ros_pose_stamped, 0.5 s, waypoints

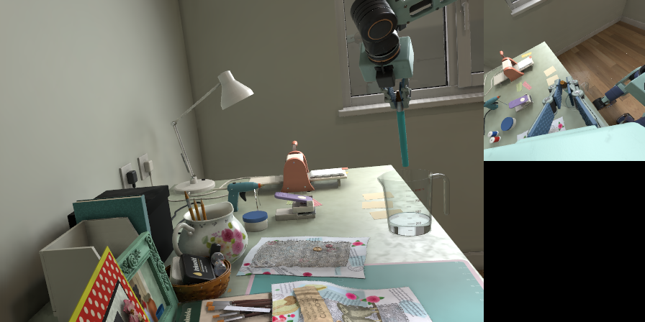R 385 -141 337, -26 -74 -62, -94 34 0, 14. Camera 583 930 450, 16 -97 -20, -98 -14 -13
pose: {position: {x: 0.3848, y: -0.1412, z: 0.3368}, orientation: {x: 0.517, y: -0.736, z: 0.252, w: 0.356}}
gripper: {position: 0.0136}

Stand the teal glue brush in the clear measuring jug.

pose: {position: {x: 0.3856, y: -0.1416, z: 0.2268}, orientation: {x: 0.516, y: -0.737, z: 0.254, w: 0.354}}
gripper: {position: 0.0000}
